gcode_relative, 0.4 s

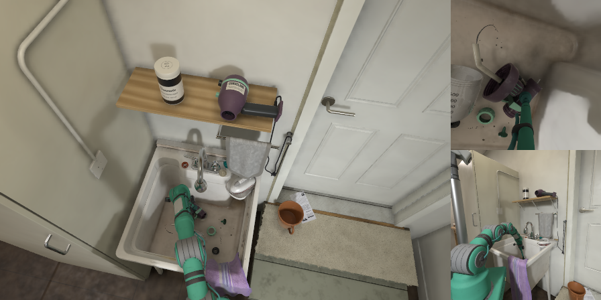R 341 689 61, 20 2 -98, 36 93 9, 0. Camera 155 113 1661, 30 43 -85, 83 -56 1

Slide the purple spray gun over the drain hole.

G91 G1 X24.5 Y-31.7 Z-6.3 A0.7 B-0.1 C-15.0 S0.0
